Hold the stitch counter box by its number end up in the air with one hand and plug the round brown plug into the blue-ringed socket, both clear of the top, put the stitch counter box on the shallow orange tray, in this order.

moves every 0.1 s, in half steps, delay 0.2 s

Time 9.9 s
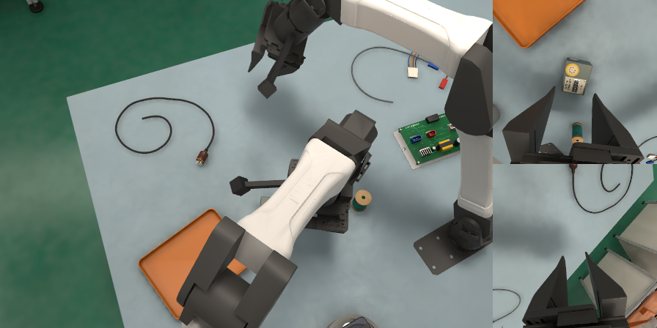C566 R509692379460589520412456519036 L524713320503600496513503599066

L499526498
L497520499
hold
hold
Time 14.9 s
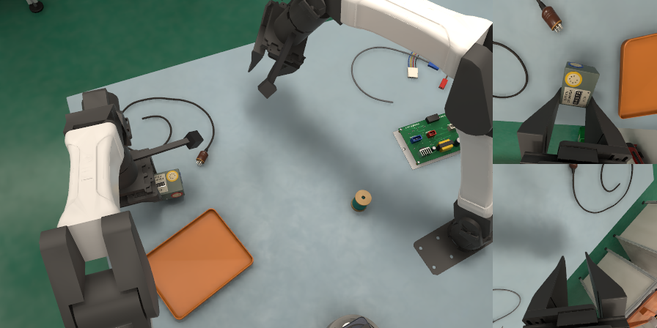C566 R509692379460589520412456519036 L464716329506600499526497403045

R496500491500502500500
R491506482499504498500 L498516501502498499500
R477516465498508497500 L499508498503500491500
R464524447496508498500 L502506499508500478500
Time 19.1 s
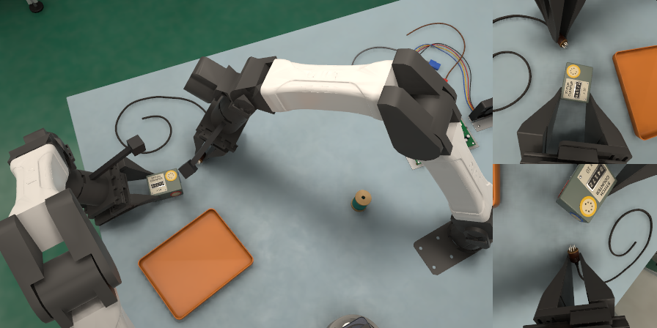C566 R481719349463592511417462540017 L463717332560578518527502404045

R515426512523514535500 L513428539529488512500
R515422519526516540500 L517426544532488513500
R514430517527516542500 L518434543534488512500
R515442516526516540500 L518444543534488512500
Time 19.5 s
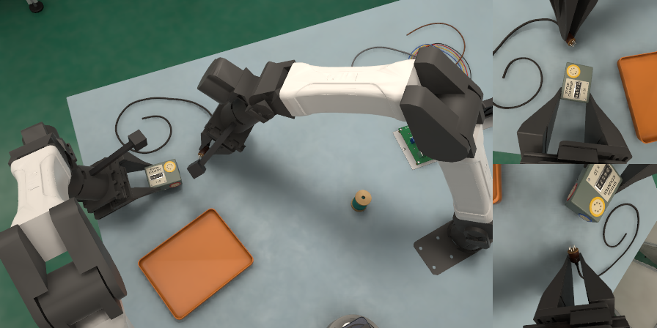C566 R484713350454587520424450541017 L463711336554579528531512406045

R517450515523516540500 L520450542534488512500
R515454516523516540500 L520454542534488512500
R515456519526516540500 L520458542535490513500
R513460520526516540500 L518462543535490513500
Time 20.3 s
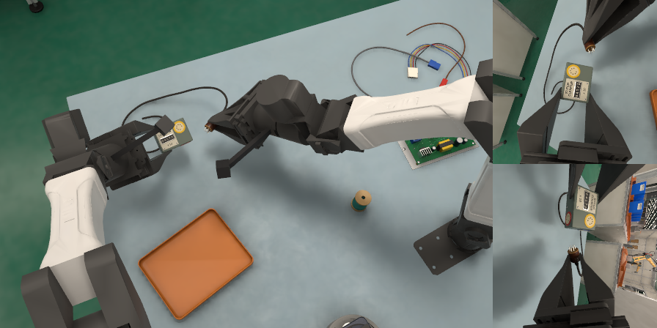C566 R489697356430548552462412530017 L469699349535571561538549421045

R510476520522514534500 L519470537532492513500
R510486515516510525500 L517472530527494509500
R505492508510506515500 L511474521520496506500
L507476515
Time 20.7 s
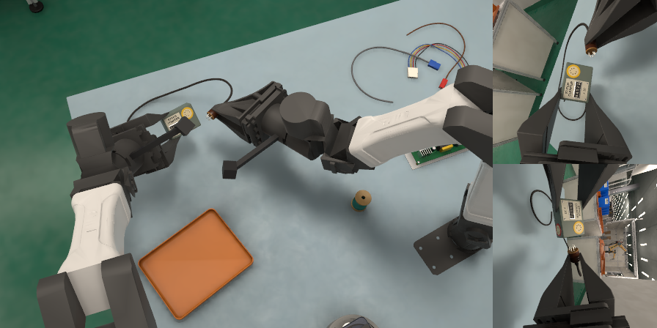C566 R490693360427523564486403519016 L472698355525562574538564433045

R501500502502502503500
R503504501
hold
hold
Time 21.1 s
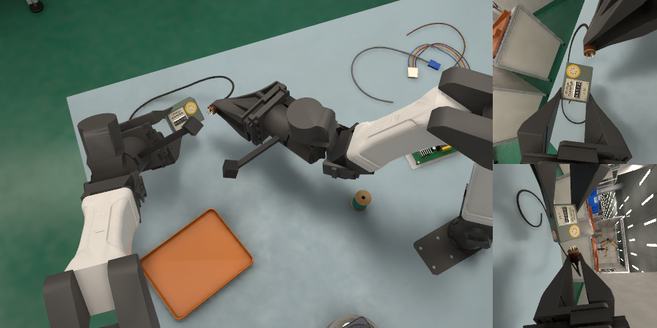C566 R491691361427515567494401515016 L473698357522559578538568437045

hold
R501510521497510499500 L506474506510500505500
R503518541493520500500 L509472503512500511500
R496518545488524503500 L517468504515500516500
R492510543486522504500 L519466507517500520500
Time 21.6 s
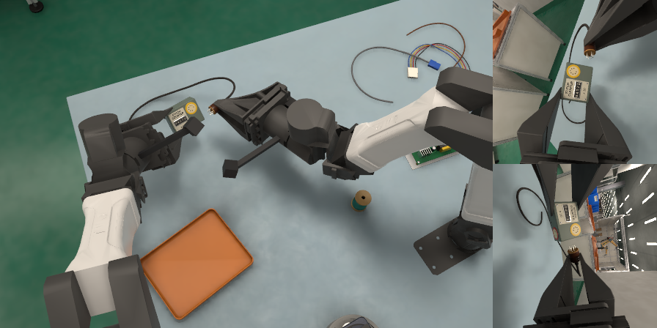C566 R492693363429516569494401516016 L474698356521559578537569438045

R492502529489516505500 L515468509517500515500
R495498518493510504500 L510472508515500512500
hold
hold
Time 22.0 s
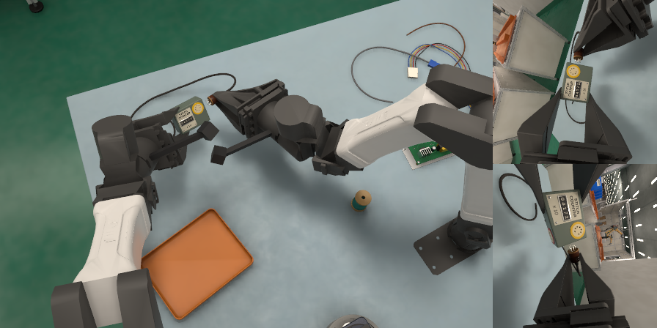C566 R491694368437520575497403523016 L476696356516557580531575441045

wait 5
R492498495499498503500
R484494486499494506500
R484494489499492503500
R485496488
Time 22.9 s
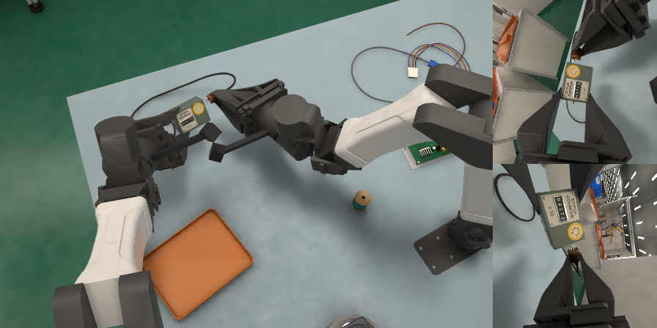C566 R490694368436520575499403524016 L476696356515557581530575441045

R486498490500494500500
hold
R491498494
hold
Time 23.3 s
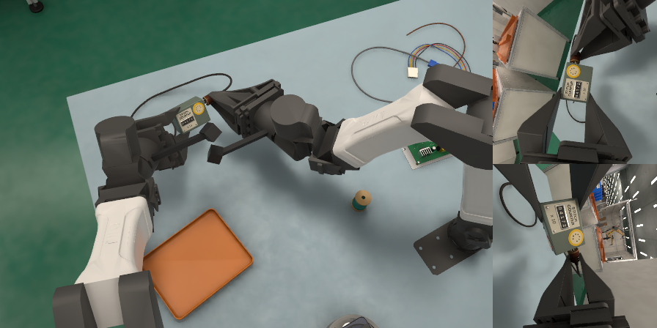C566 R488694367434519573498403524016 L476696356515557581530575441045

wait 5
R497496495501500502500
R500494496503502501500
hold
R497494495502500503500
R497494495502498503500
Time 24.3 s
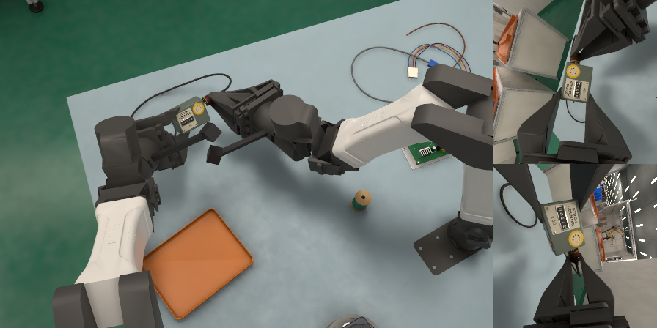C566 R488694366435519573499403524016 L476696356514557581530575441045

hold
hold
hold
hold
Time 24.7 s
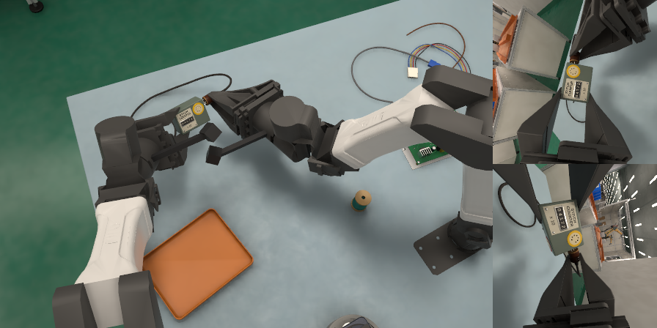C566 R488693366435518574499403523016 L476696356514557581530575441045

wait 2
R476480466504484507500 L532466508512510492500
R457464437505470511500 L556460506512516485500
R445454414505460516500 L574454504513524480500
R437448395505452518500 L588452503514530481500
R436446394501452521500 L589450505518534488500
R437446395498454523500 L588448507523536495500
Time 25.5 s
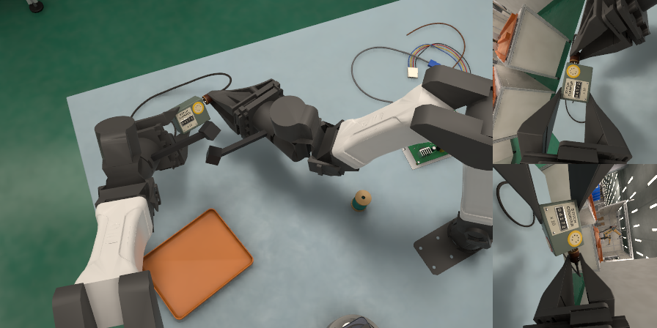C566 R487693366434517573499402521016 L477696356516557581532574441045

R438446397494456523500 L586448511527538501500
R437444398493456526500 L586446511528538503500
R438446397
R439448394499452520500 L584450505521536491500
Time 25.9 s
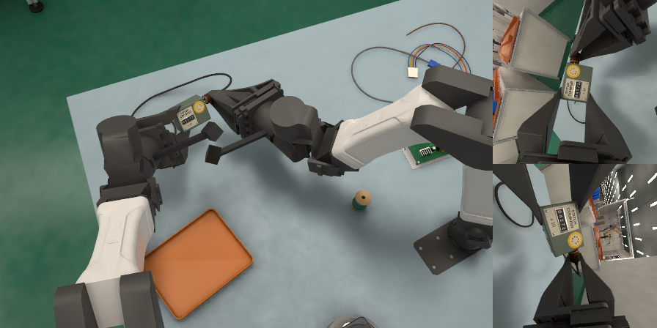C566 R487692366435517574500403523016 L477696357514556582527577443045

R438448393500450519500 L584454501517534486500
R437450391502448518500 L584454501514532481500
R437450391502448518500 L584454501
L584454501
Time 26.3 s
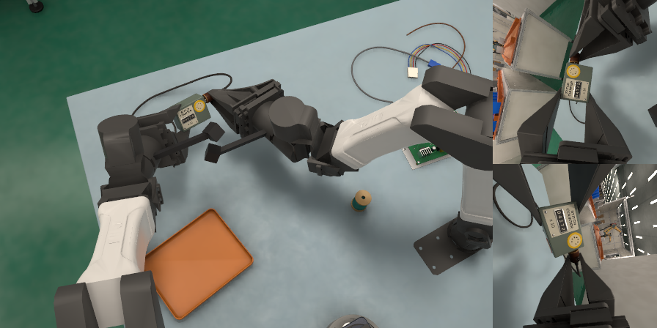C566 R488692366435517574501403523016 L477695357514555582527578443045

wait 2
R424432356504434524500 L614444496519546478500
R411418322506420527500 L643436489520556473500
R401406288508406531500 L666430481522566467500
R396396262508394535500 L685424476522574464500
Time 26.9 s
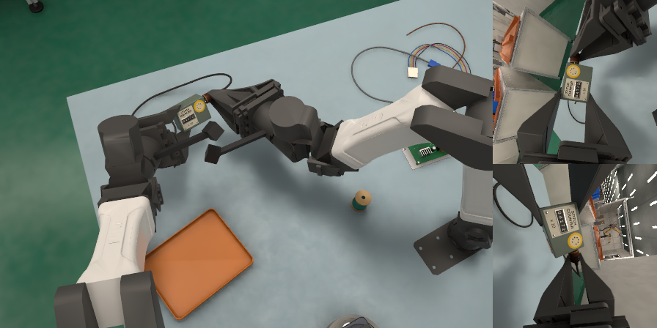C566 R487692366434516574500402522016 L478695357515556582529577443045

R397392259505394537500 L687422477523576466500
R396388262500396540500 L687418477528576470500
R399390263498394542500 L686418478530578473500
R399390263497394543500 L685418476530580473500
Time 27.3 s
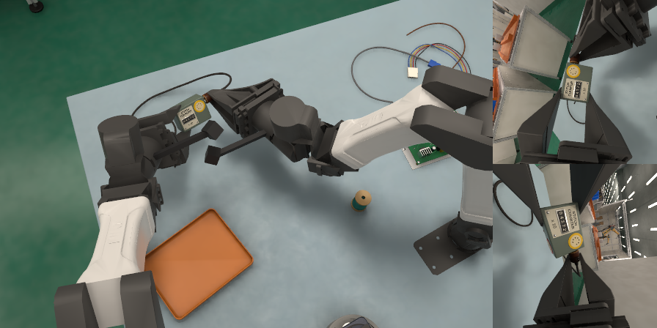C566 R487691365434516573499402520016 L479695357516556581530576442045

R398390261498392542500 L683420474531580475500
R398392261499394539500
R400392264 L685422476530578476500
R401392269499400539500 L686420478531578478500
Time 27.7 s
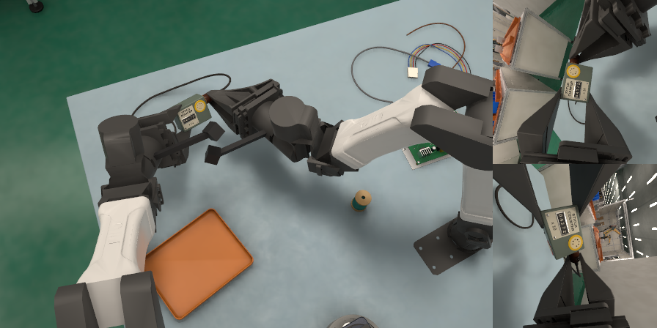C566 R486691364433516572500402522016 L479695357516555582528577443045

R400390272497400540500 L685418480535580480500
R402390278496402541500 L682418483537578483500
R408402302498412537500 L662424486533572485500
R415418331498424530500 L640434488529562486500
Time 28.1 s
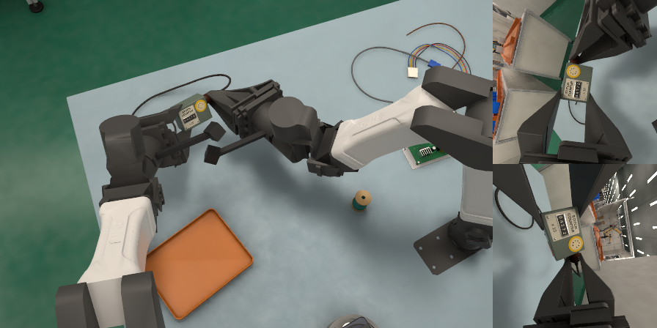C566 R486691365433516573502403523016 L479695357515555582527578443045

R424432361499436524500 L617442493525552486500
R436446389500448519500 L594450499520540487500
R448458417503460515500 L572456501517530489500
R461472444502472511500 L549464506513520491500
R478482469502486506500 L528470506511512495500
R494494494503498501500 L506476506508504497500
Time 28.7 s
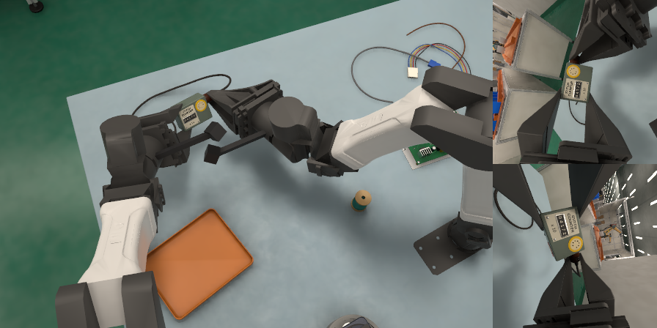C566 R487692366435517574501403523016 L478695357514555582528578444045

R514506517502510496500 L484482505506494501500
R526514533503518493500 L468486506505488504500
R517508522502512496500 L478484507507494503500
R503498501502502499500 L498478508507500500500
R501498497 L501478509
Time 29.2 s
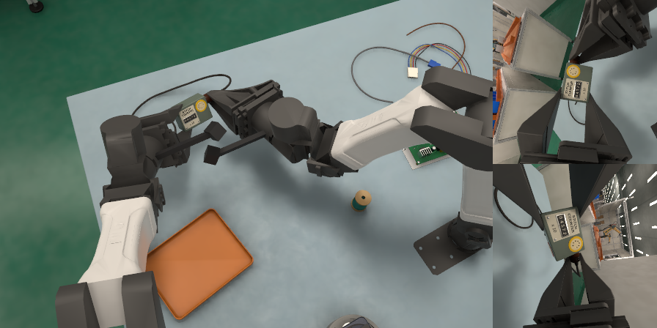C566 R488692367437517576500403522016 L477696357512556582529577444045

R504500502502502499500 L498478508507500500500
hold
R503498501
R502498499502500499525
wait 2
R502498499500502500500
R503498501
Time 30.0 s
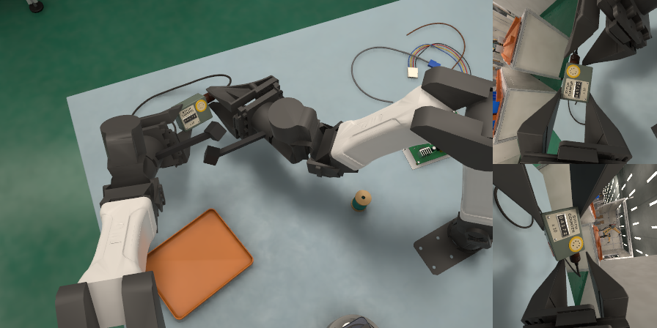C566 R488692367437517576500402522041 L477696357513556582529577443045

R508498502 L496478512
R513498499 L493478512
R523498492 L483478514
R533496493500500500500 L474478507509500499500
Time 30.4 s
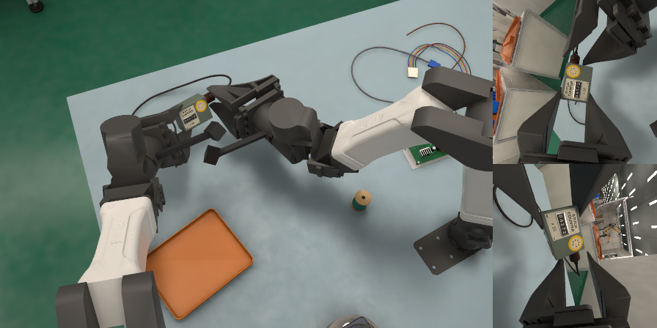C566 R489692367437517576500402522041 L477696357513556582529577443045

R539498501495498496500 L476478492503500493500
R543502515487496491500 L486480471495500489500
R547508529477494484500 L499484443485500481500
R553512535471494478500 L505486423481500474500
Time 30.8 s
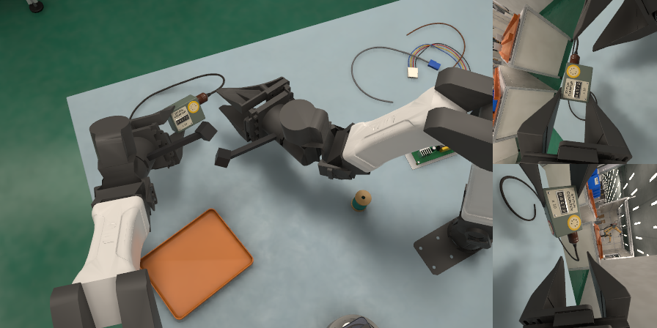C566 R494693366437520575498403524041 L473696356513557581531575442045

R553514530467492474500 L509490411477500472500
R548512526465492472500 L513494406475500469500
R541506519464492473500 L517498405475500469500
R536500512464492473500 L519500404474500467500
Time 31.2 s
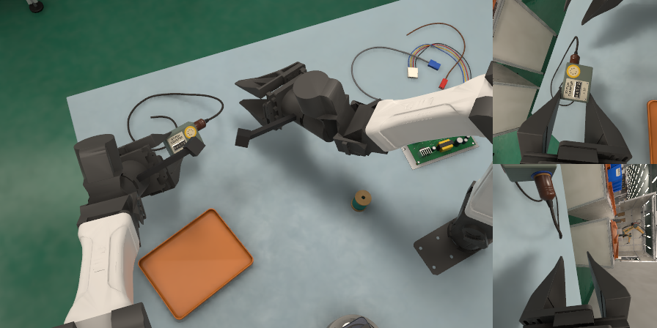C566 R502695372438540568484409539041 L473698342521568571540560431045

R529498505464492473500 L521500403472500468500
R526496500464492473500 L524500404472500468500
R522494493464492473500 L524502404472500468500
R520494490465492472500 L525504403472500468500
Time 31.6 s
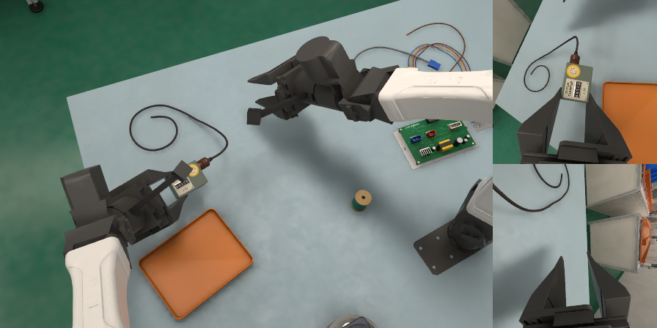C566 R508697373444563553468424556041 L476700324533576556550537421045

R516500487465492472500 L524506404472500468500
R516504485465492472500 L524504408475500469500
R512504485471494478500 L517500427481500474500
R510502489480496484500 L513494451490500480500
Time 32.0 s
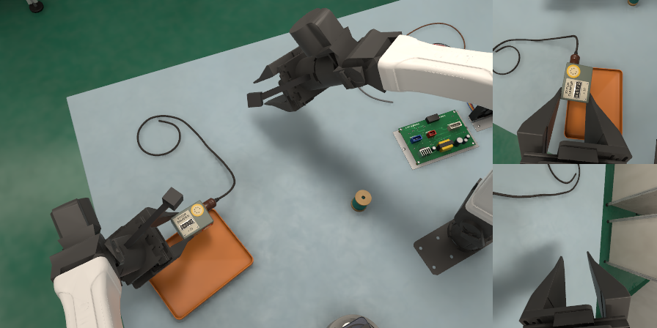C566 R511696371453580536454443568041 L480703307546579541555511417045

L508490476
R502500499
hold
L505490504504500495500
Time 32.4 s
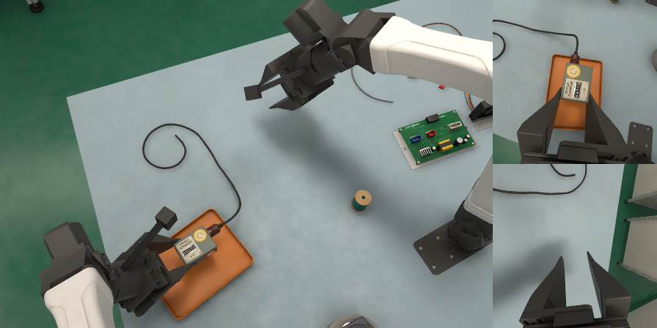C566 R513697369459588525448455573041 L481704298552578534555499417045

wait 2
L502504499505500497500
L502520492
L501536487505500497500
L500544486505498497500
L500542493
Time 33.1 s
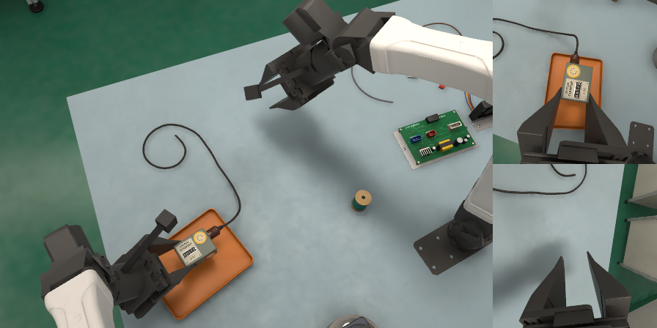C566 R513696369459588525448455573041 L481706297552578534555499417045

L501536497
L504526502503500498500
L504516502503500498521
L504506502
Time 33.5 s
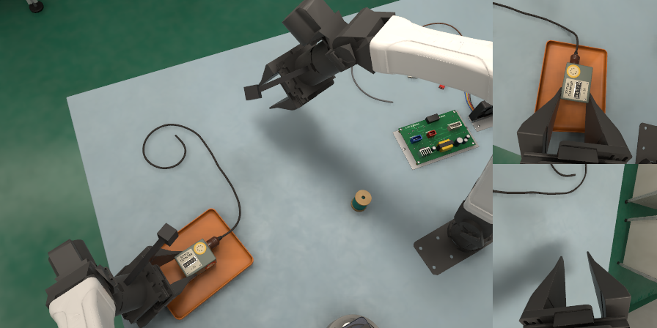C566 R513696369459588525448455573041 L480714295552578535556500417045

hold
hold
hold
hold
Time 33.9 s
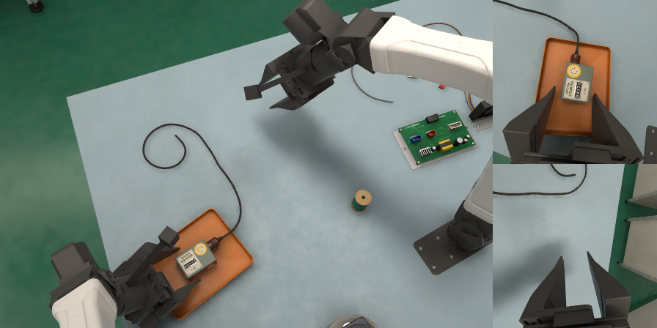C566 R513696369459588525448455573041 L481716295552578536556501417066

L499486498
L493466497
L486436493
L479410490
L477406486
L481418489
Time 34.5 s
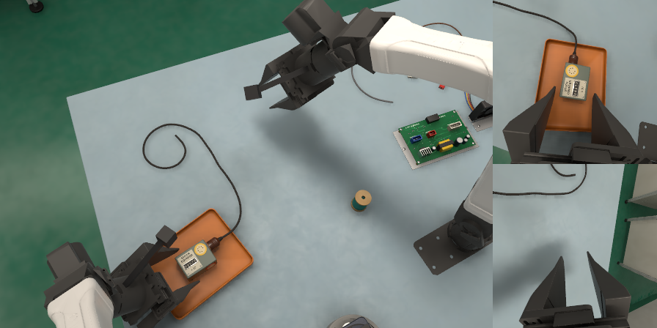C566 R513696369459588525448455573041 L480712294552578535556499417066

L487446491
hold
hold
hold
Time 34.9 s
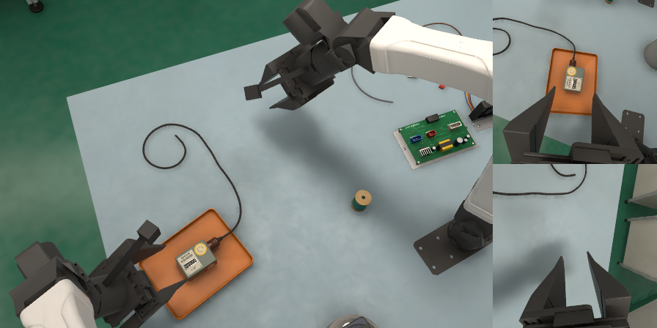C566 R513696369459588525448455573041 L476699292553577535556500417066

hold
hold
hold
hold
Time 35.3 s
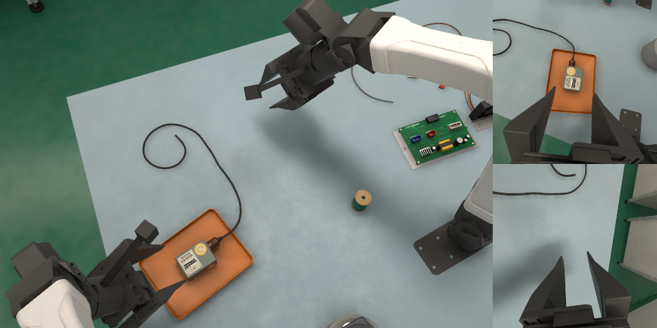C566 R513696369459588525448455573041 L476698292553577535556499417066

hold
hold
hold
hold
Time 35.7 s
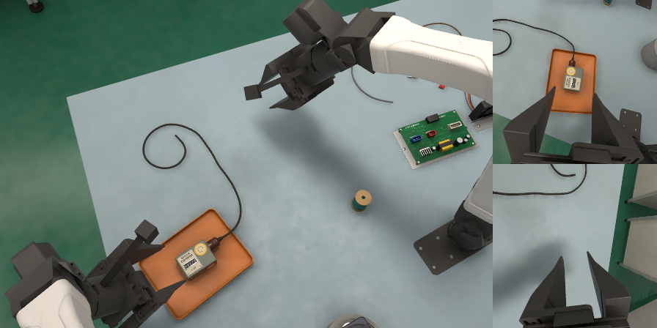C566 R513696369459588525448455573041 L476698292553577535556499417066

done
